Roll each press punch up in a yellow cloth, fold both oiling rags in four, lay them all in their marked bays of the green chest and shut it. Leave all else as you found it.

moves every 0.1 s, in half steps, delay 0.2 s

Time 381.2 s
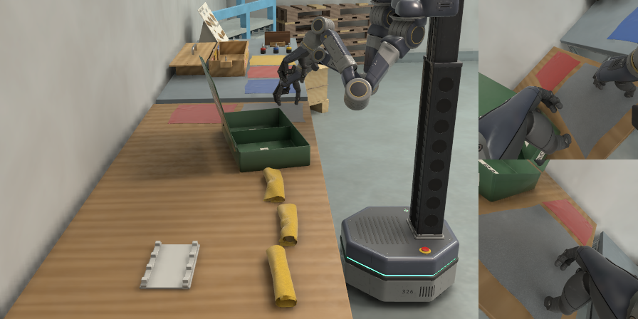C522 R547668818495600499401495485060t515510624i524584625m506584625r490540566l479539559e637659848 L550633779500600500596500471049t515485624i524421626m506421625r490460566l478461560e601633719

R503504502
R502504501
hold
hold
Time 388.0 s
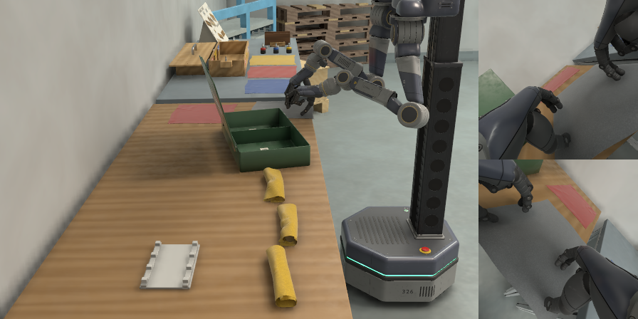C522 R561669829506600501401506484061t515509624i524584625m506585625r490540566l479539559e644661852 L553666787455588512585547477047t514483624i524421626m506421625r490460566l478461560e652655721

Lt501505501
L497508501t501506501
hold
Lt501507501
L502508501t501507501
R503504502499498497500 L503508502t501508501e497494486
R506504502 L508508503e494490479
R507504500501496498500 L511508502t502510501e496490481
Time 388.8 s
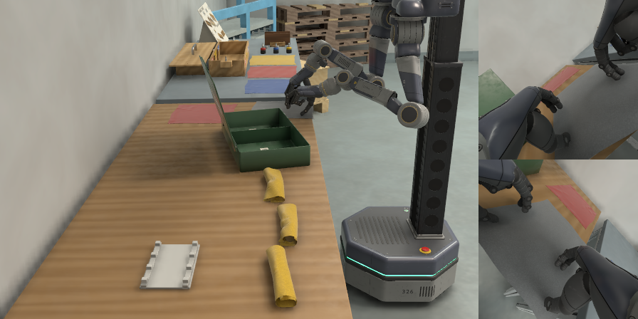C522 R561669829506600501401506484061t515509624i524584625m506585625r490540566l479539559e644661852 L553666787455588512585547477046t515482624i524421626m506421625r490460566l478461560e651655720

R507504500 L513508502t502512500e500494486
R508504498499496497500m501500500 L515506503t502514500e504496491
R508504498m501499500 L512506503t502515500e501494488
R507504500499498497500 L511508502t502515500e494492487
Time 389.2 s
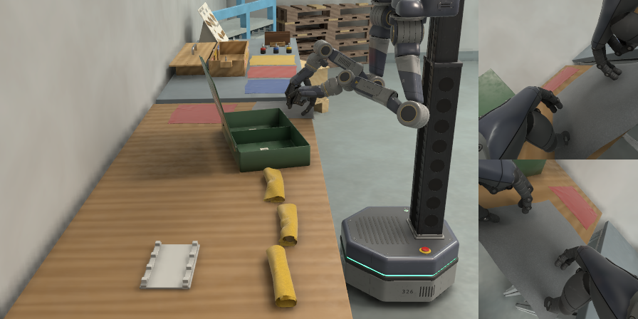C522 R562669829506600501402506481061t515509624i524584625m506586625r490540566l479539559e645661852 L556666787455588512585547477045t515481624i524421626m506421625r490460566l478461560e651653717

L511508502t502515500e493492486
R504504501501498498500m500499501 Le493492488
Lt501515501
R504504501499498497500m500498501 Lt501516501
